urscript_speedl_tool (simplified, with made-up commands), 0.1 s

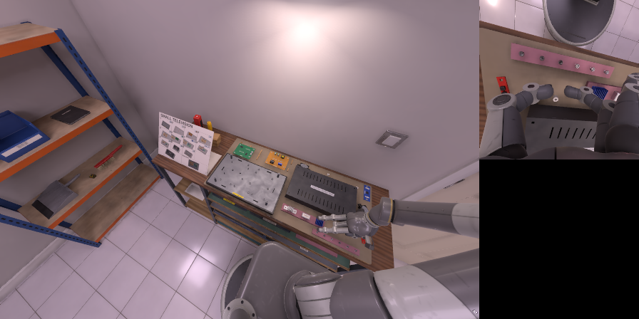R 507 839 200, -14 99 -3, -95 -13 28, 17, tips 0 -22 158, 30 122 159, 0 19 160, -30 122 159. Base. Head 28 52. Camera 1742, 0 79 62, 100 0 0

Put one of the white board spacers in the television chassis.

speedl(in_tool([-0.043, -0.107, -0.005, -0.13, 0.20, 0.36]), a=5)
rq_move(226)
set_thumb([0.000, 0.000, 0.000])
set_index([0.000, 0.000, 0.000])
set_middle([0.000, 0.000, 0.000])
set_ring([0.000, 0.000, 0.000])
set_base([0.000, 0.000, 0.00])
set_head([0.00, 0.00])
